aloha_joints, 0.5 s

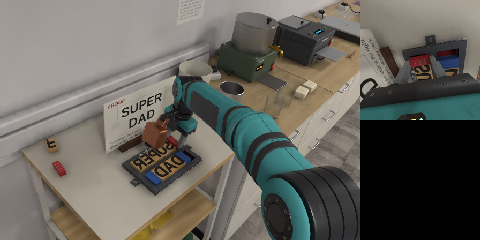R joints 26 9 99 4 64 -122, 700 -301 43, 14 1 -99, -99 -6 -14, 50. Camera 149 295 759, 53 -59 -61, -68 -73 11
[0.460, 0.165, 1.729, 0.074, 1.125, -2.124, 0.45]

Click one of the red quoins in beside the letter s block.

[0.440, 0.214, 1.678, 0.006, 1.240, -2.078, 0.36]
